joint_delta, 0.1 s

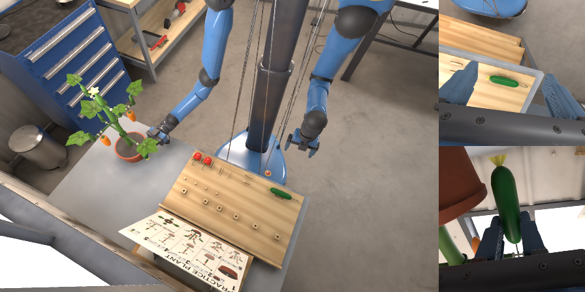R joints 51 3 45 131 -54 -146, 466 -476 113, 97 -23 1, 23 97 0, 27. L joints 0 -24 136 0 -112 0, 275 216 224, 0 0 -100, 0 100 0, 94. Torso joints 825. Base. Camera 859 90 1158, -45 -19 -87, -36 93 -2

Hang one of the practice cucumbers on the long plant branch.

R500500500500500500515 B500500500
